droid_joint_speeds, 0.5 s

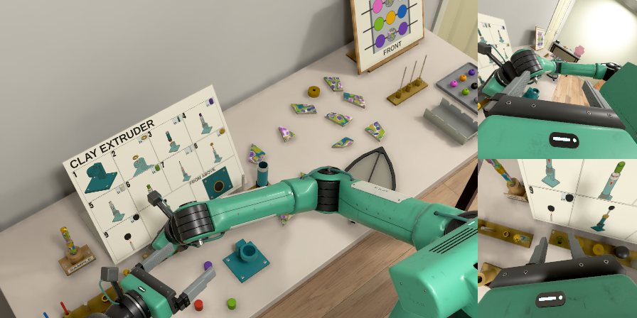R joints 61 14 -62 92 -148 89 54, 698 0 862, 56 7 -83, 13 -99 0, 42. L joints 39 27 -16 111 -66 74 -21, 515 83 1079, -12 -99 -7, -94 9 32, 110. Torso joints 546. Base. Camera 126 458 2044, 37 -51 -78, -81 -58 0

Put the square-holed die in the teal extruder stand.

[-0.10, 0.00, -0.06, -0.09, -0.06, -0.14, 0.00, 0.62, 0.00, 0.00, 0.00, 0.00, 0.00, 0.00, 0.00, 0.00, 0.000, 0.000, 0.000, 0.000]
